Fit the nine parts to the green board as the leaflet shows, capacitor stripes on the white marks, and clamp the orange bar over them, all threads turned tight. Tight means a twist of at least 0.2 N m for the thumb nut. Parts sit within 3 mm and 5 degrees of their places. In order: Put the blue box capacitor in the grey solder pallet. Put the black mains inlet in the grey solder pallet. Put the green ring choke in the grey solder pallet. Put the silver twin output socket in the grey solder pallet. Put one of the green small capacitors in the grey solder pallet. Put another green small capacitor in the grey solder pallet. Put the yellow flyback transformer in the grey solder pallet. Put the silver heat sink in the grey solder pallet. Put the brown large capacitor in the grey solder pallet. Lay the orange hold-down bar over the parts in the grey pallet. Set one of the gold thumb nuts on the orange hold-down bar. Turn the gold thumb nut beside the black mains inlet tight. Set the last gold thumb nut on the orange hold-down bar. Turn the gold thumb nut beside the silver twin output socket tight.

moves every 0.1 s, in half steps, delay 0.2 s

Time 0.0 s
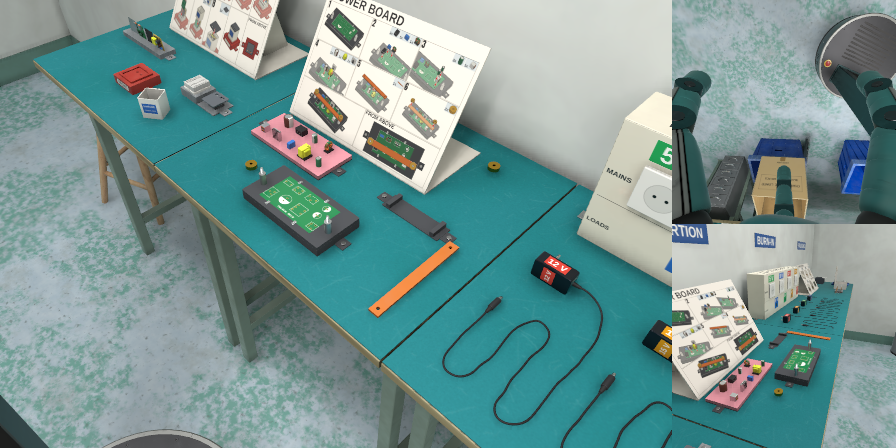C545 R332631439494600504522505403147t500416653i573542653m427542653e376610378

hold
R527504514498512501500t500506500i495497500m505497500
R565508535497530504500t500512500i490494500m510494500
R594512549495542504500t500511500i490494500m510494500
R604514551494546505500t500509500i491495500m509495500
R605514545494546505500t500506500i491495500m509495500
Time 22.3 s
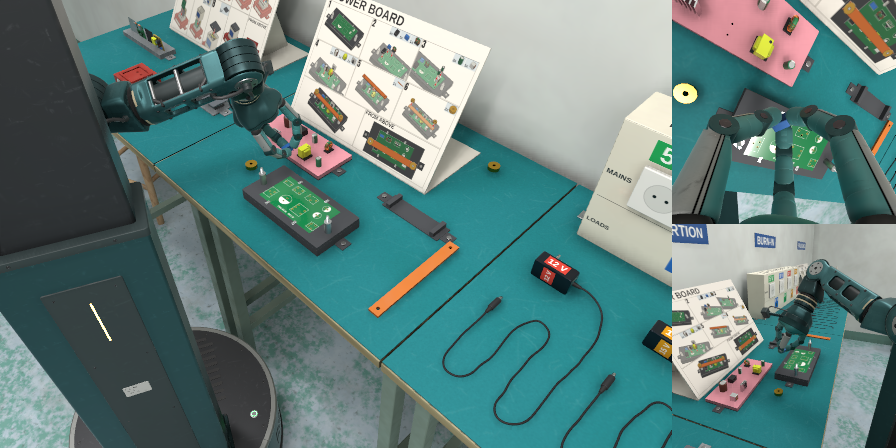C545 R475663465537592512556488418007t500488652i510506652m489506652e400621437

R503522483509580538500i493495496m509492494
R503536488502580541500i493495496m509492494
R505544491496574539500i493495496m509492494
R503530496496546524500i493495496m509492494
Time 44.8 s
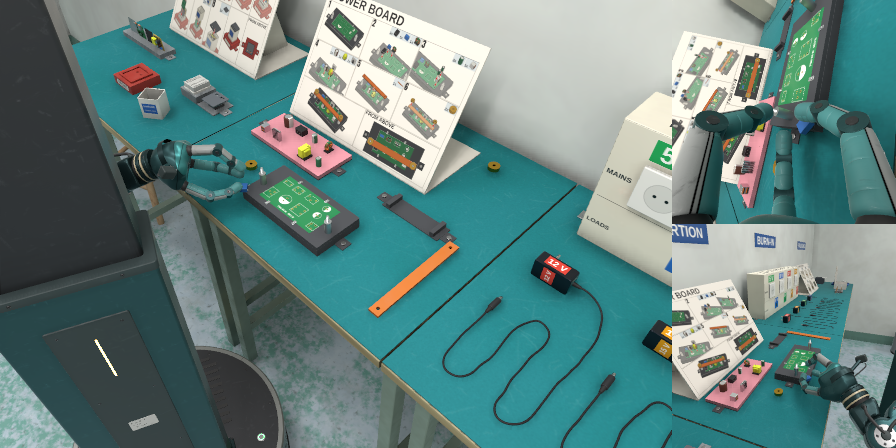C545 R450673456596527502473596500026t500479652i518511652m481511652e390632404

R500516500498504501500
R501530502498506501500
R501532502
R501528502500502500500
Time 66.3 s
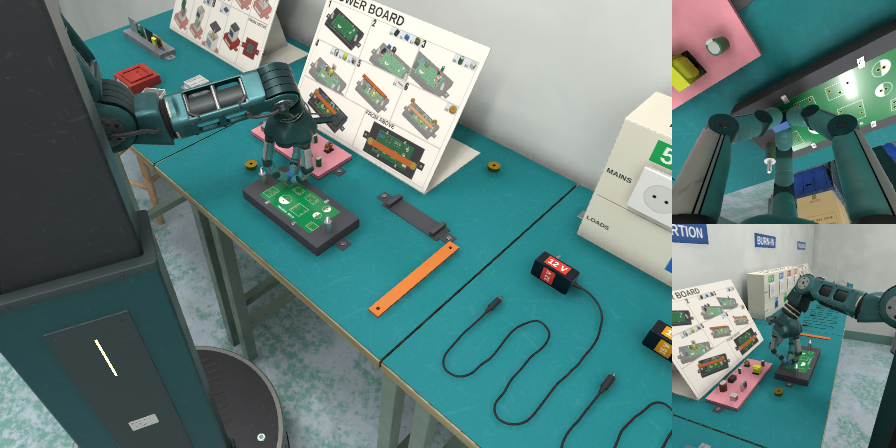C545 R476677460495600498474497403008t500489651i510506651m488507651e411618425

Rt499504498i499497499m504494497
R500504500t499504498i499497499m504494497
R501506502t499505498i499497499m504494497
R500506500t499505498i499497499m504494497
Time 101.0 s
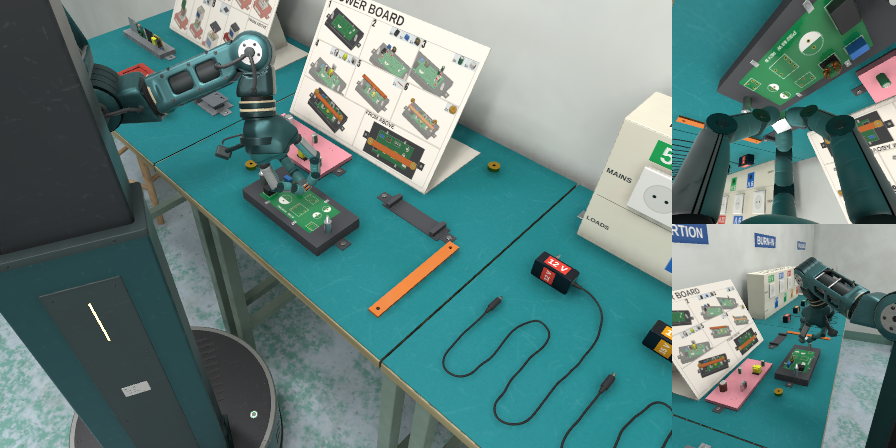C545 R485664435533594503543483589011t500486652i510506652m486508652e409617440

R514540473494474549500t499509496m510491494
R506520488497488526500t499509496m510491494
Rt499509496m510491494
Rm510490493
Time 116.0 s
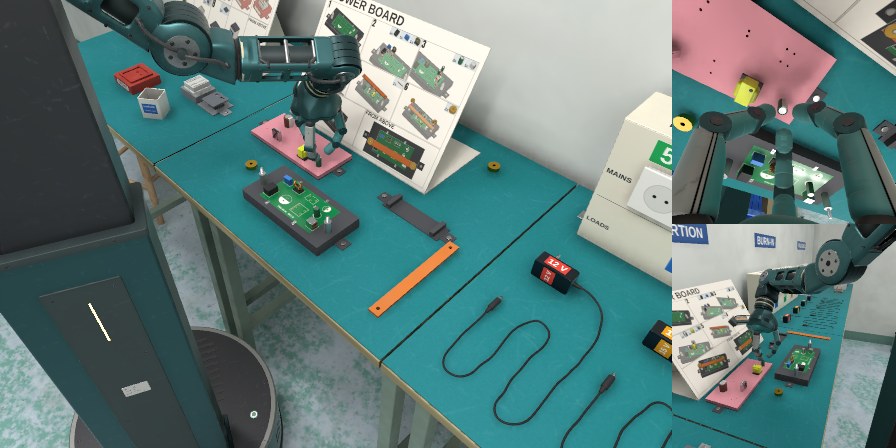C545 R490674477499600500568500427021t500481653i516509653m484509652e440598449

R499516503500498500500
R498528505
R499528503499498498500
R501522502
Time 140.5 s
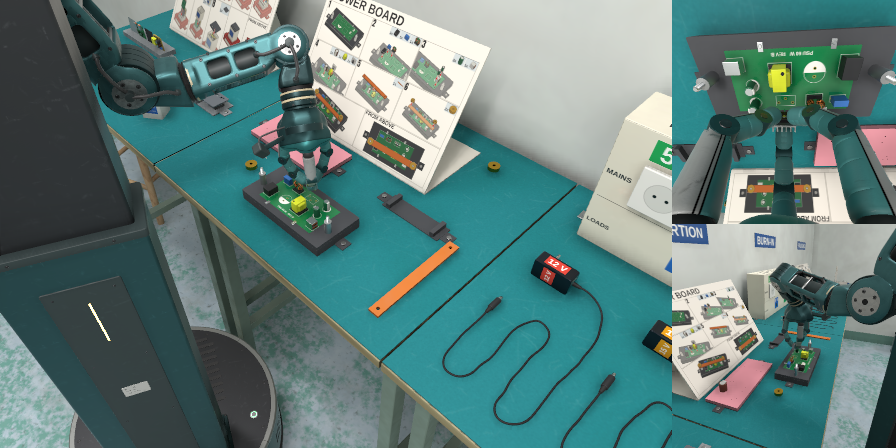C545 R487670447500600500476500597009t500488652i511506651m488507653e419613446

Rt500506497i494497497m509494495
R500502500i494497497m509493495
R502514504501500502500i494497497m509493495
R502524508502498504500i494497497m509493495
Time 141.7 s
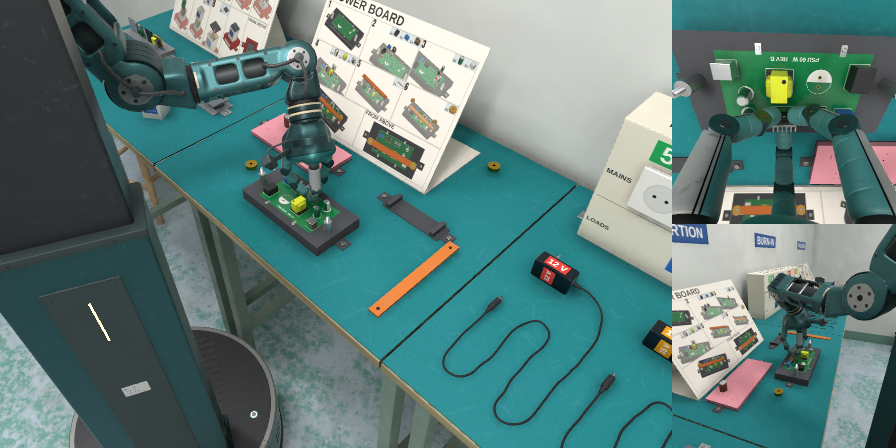C545 R487677448498600501474499597010t500488652i512507652m488507653e420612446

R498502501t500509496i491496495m512492493
Ri490495495m512491493
Rt500507497i493496497m509493495
Rt500502499i498499499m503498498
Rt500499500i501500500m499500500
Rt500498500i501501500m499501500
Rt500498500i502501500m499501500
Rt500498500i503501500m498501500
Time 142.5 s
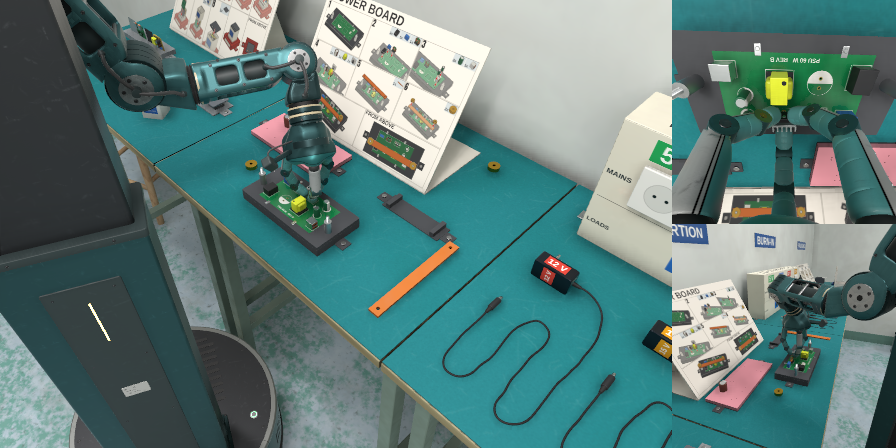C545 R487677448498600501474499597012t500486653i512507652m487508653e420613446

Rt500494500i505503500m495503500
Rt500492500i506503501m495503500
Rt500494500
hold
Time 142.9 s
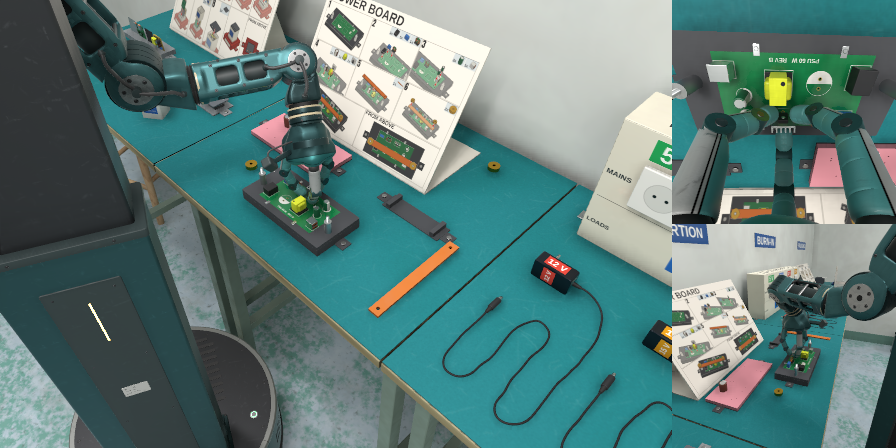C545 R487677448498600501474499597020t500482653i516509652m483510653e420613446

hold
hold
R500484500
R500466500501504497500
R496450506505526478500
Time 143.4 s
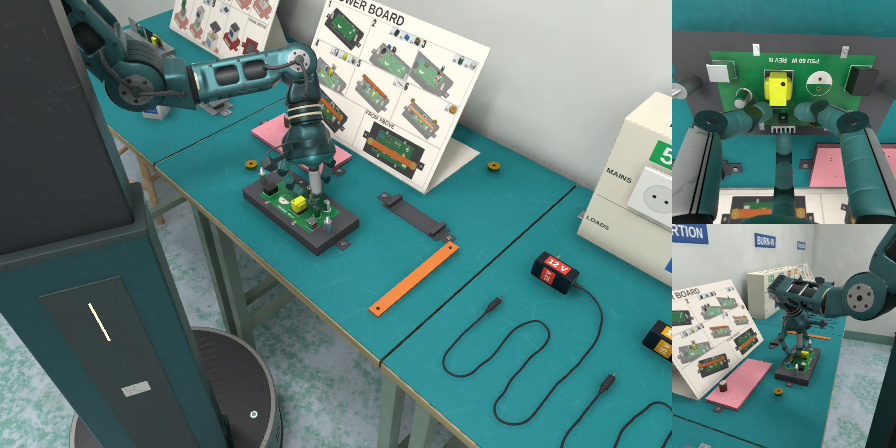C545 R487677448498600501474499597028t500477653i519511653m481511653e420613446

R491444513511550457500
R487452524519564451500
R487468533528568456500
R487484539538568462500
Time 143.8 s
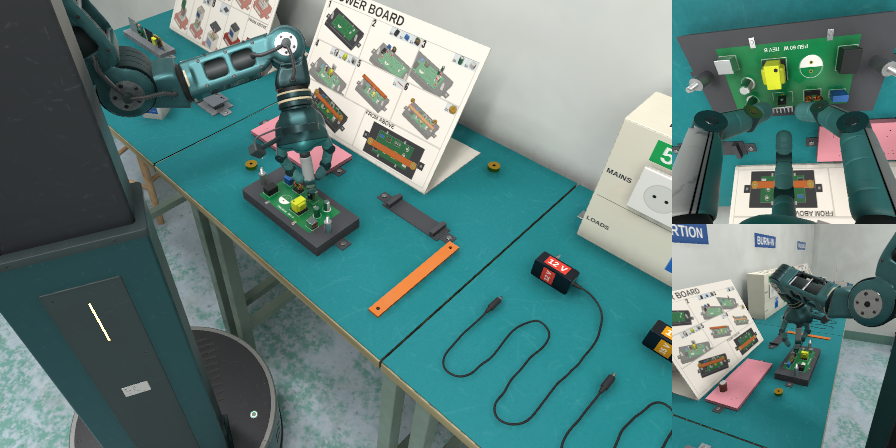C545 R486666450519598504497496600028t500477653i519511653m481511653e411616445

R487494544542566467500
R486500546548564475500
R486502551554564483500
R487500552559562494500
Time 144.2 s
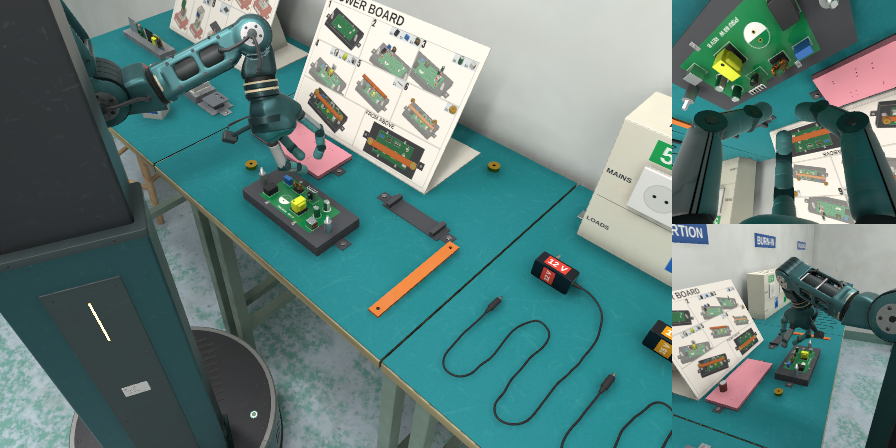C545 R484663459549586512539466585028t500477653i519511653m481511653e402619443

R486500555560562505500
R487500557559562517500
R490500558555560527500
R491498560551560533500
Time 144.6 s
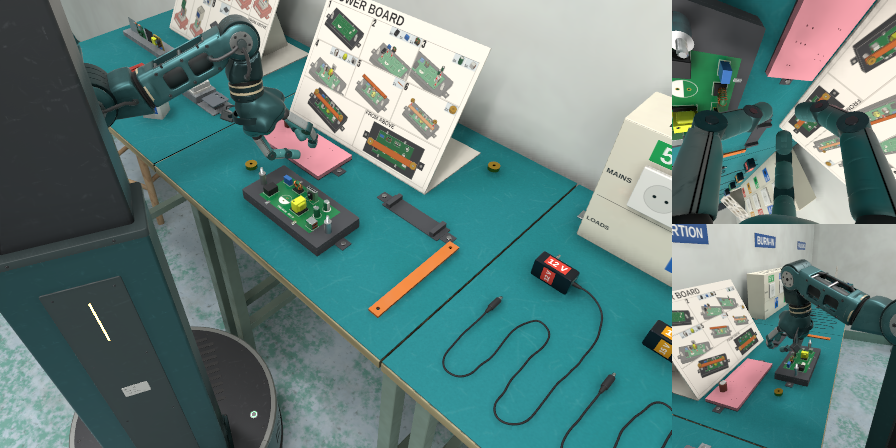C545 R481663470559578521568438539028t500477653i519511653m481511653e400619442

R491498560547562538500
R489498561541564540500
R489498561539566541500
R489498561535568541500
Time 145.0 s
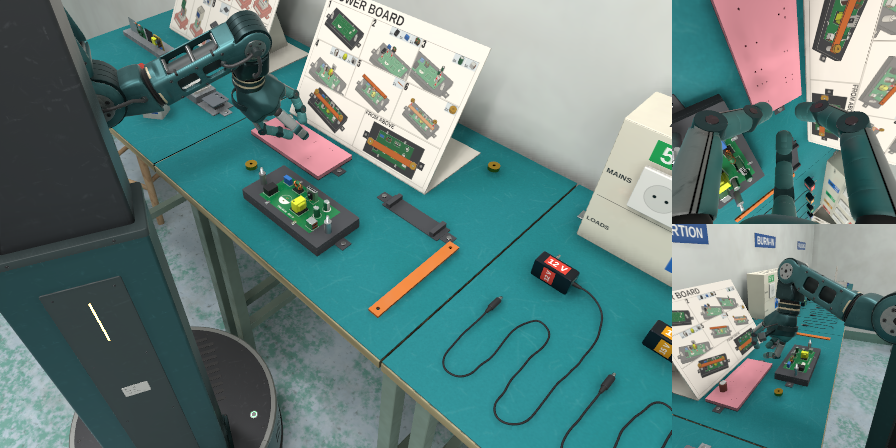C545 R479663483550583524587453483028t500477653i519511653m481511653e405618443

R491498560530570541500
R491498560526572541500
R490500558522572538500
R492500557518576538500
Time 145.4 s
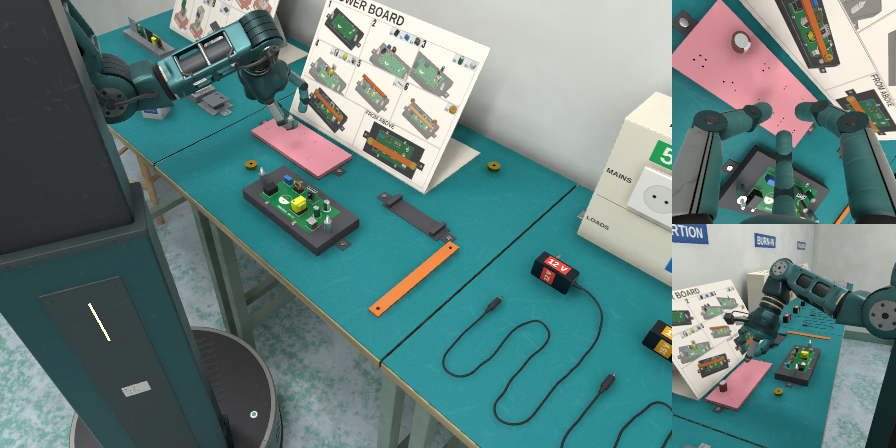C545 R476663496536591523574488434028t500477653i519511653m481511653e408617446

R491502555511578537500
R491508551504578536500
R493520545498578534500
R496542537489578534500
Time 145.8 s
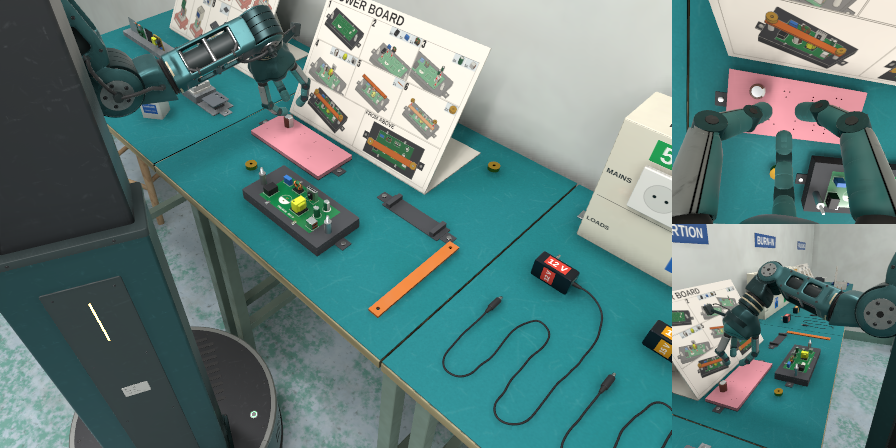C545 R473663507520597516528510404028t500477653i519511653m481511653e409616450

R498558528482570533500
R499540516486544522500
hold
R499502498
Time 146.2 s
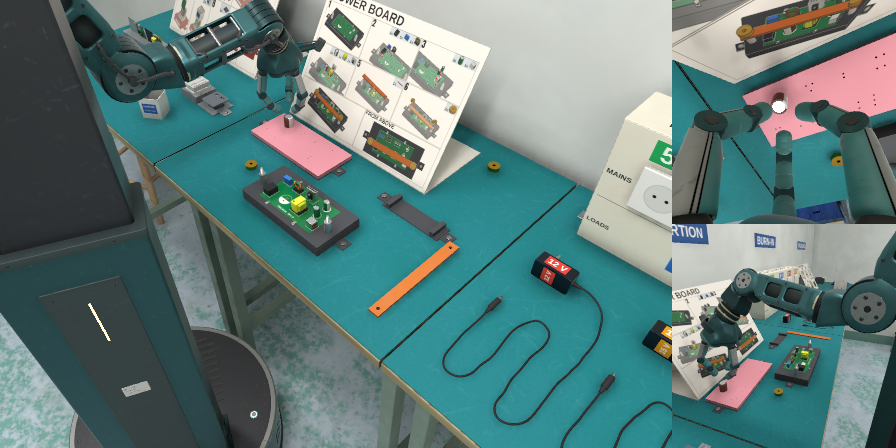C545 R472672514501600501474501403028t500477653i519511653m481511653e414612458

hold
hold
R499516503
R500532504499502498500
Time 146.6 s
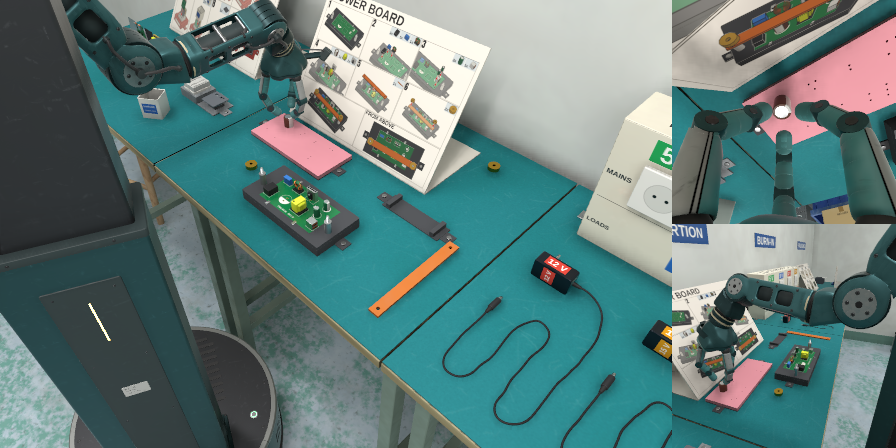C545 R472673514500600500471500404028t500477653i519511653m481511653e414612458

R500532504
R500522500
R500510500
R499504498
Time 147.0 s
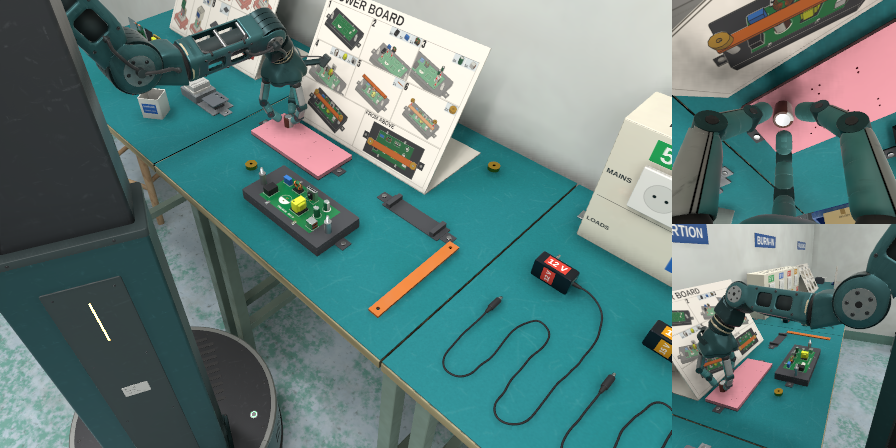C545 R472678515500600500471500404028t500477653i519511653m481511653e414612458

hold
hold
Rt500503500i497498500m504498500
Rt500506500i495497500m506497500
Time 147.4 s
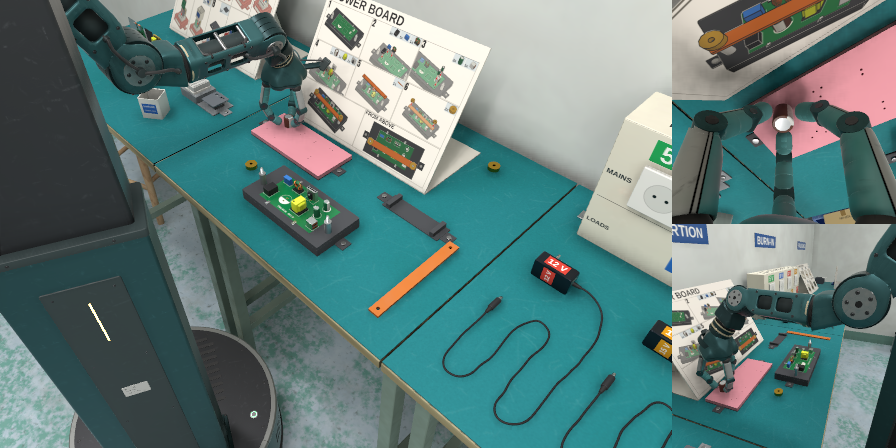C545 R472679515500600500471500404028t500477653i519511653m481511653e414612458

hold
Rt500506499i495497499m506497499
Rt500502499i497498499m504498498
Rt500505497i493496496m508496496
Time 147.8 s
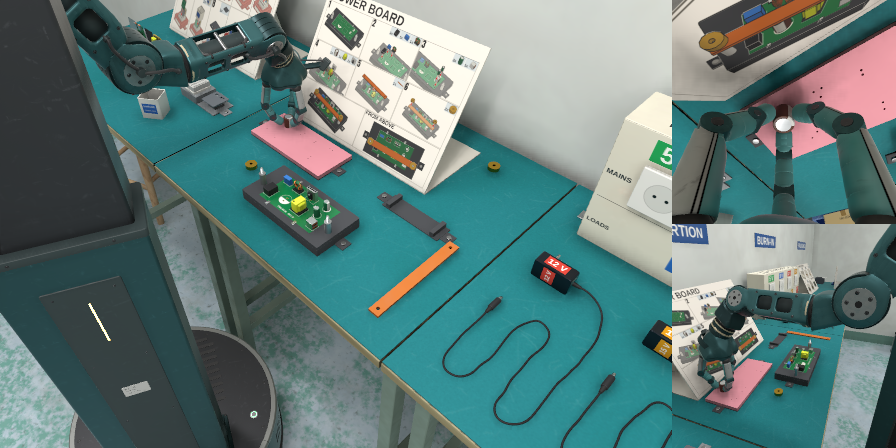C545 R472679515500600500471500404019t500482653i516509653m484509654e414612458

Rt500508496i489494494m511493494
Rt500510495i488493493m512493493
Rt500509496
Ri489494494
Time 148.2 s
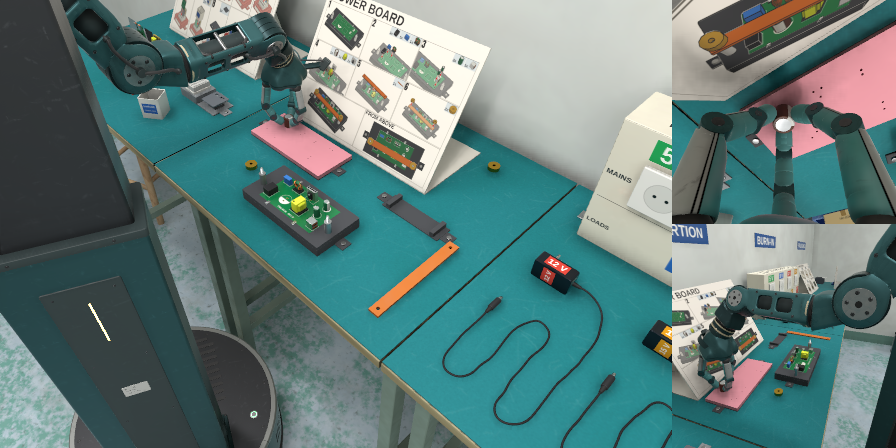C545 R472679515500600500471500404017t500483652i514508652m486508653e414612458

hold
hold
R500486500
R500468500501494497500
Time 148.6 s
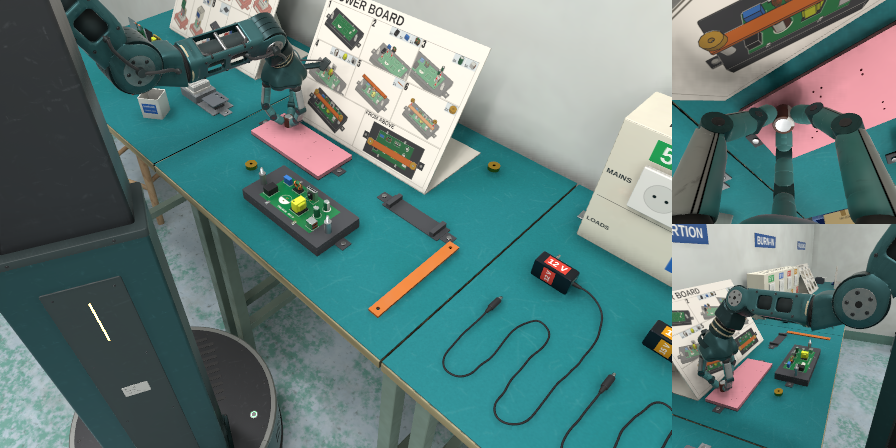C545 R472679515500600500471500404016t500483652i514508652m486508653e414612458

R498446492509468487500
R497432484515440475500
R498438472514424469500
R500456467510420469500
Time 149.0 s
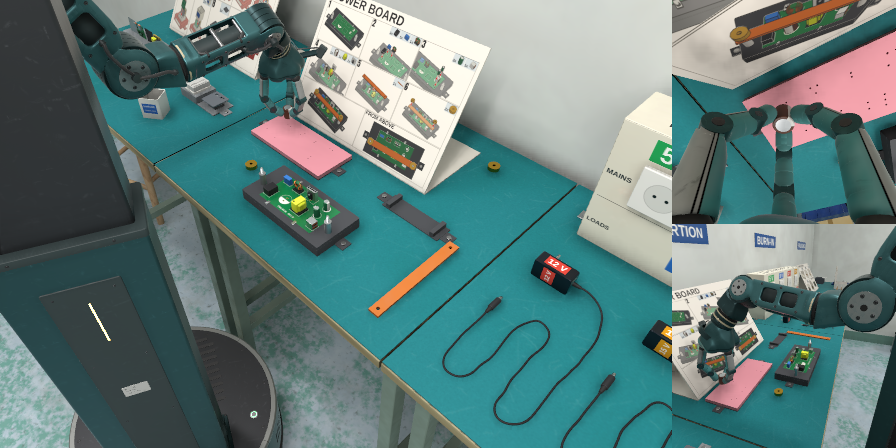C545 R472669514509599507492507401016t500483652i514508652m486508653e411615454

R501476464503420468500
R500490462497422466500
R499498461492422464500
R499500456487424462500
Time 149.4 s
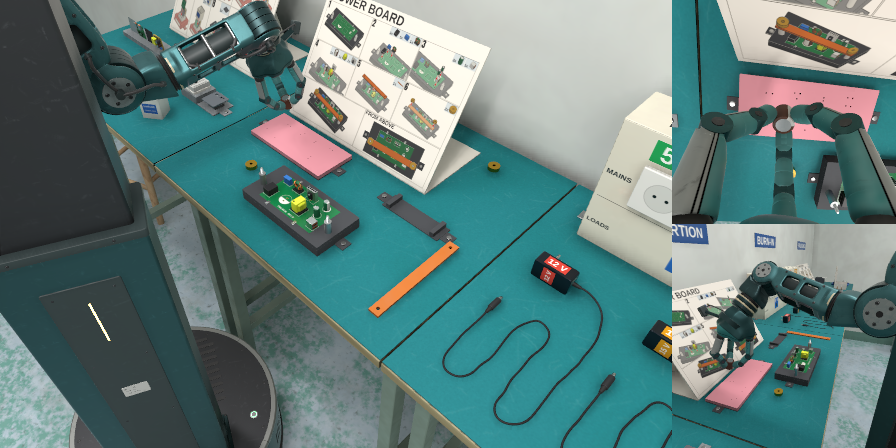C545 R472663506526595520549505413016t500483652i514508652m486508653e408617449

R500500453483426459500
R500500453479428459500
R500502453474428459500
R500502453471430458500
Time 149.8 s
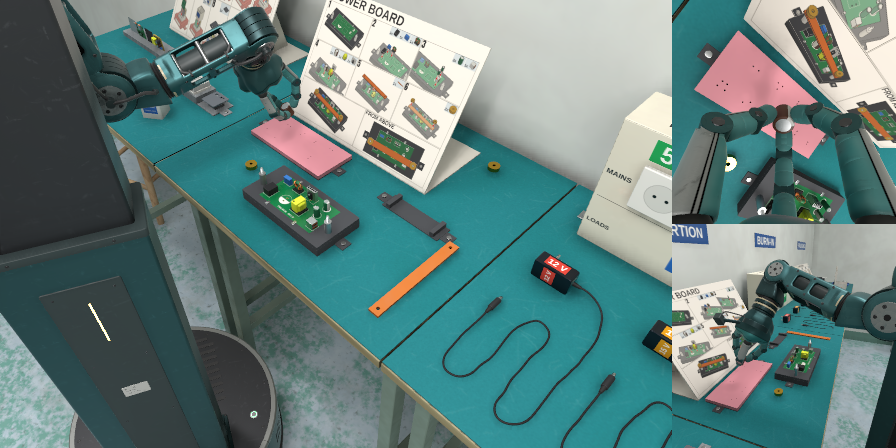C545 R472663497540588527585477452016t500483652i514508652m486508653e405618445

R500502453467434458500
R500500453464436457500
R500500453460436457500
R500500453454438460500
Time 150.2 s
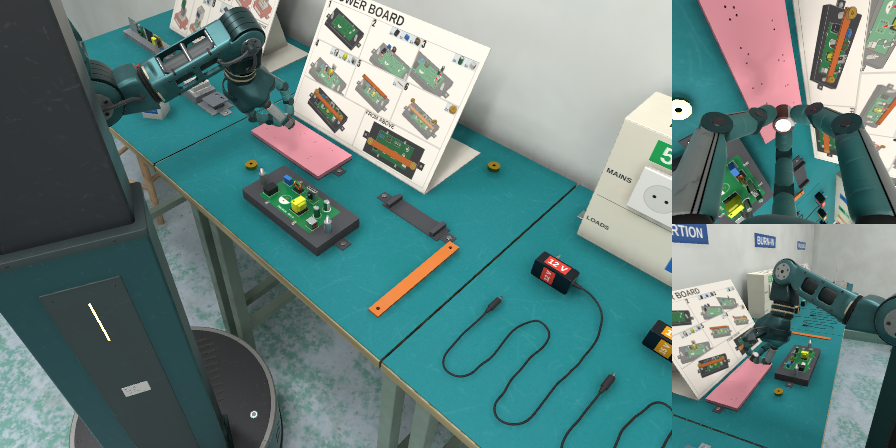C545 R473663487551580531584445504016t500483652i514508652m486508653e399619443

R501500455448438469500
R504498456443440483500
R504498456442440490500
R504500456442436494500
